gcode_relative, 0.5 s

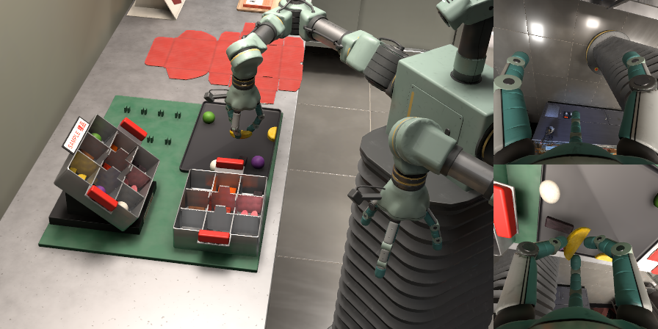R 302 -473 123, -5 -7 -100, -79 -60 8, 30, tips 0 -24 146, 19 12 145, -20 11 146. L 419 233 311, 0 0 -100, 0 -100 0, 142, tips 0 82 147, 71 -41 147, -71 -41 147. Base. Camera 1261 944 1259, -46 -66 -59, -84 54 4

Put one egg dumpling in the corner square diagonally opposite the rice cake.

T1 G91 G1 X97.3 Y83.0 Z17.2 A-3.6 B-1.7 C-27.3 S14.8
T1 M100 (index) 0.9 -1.2 0.7
T2 G91 G1 X0.1 Y0.4 Z0.0
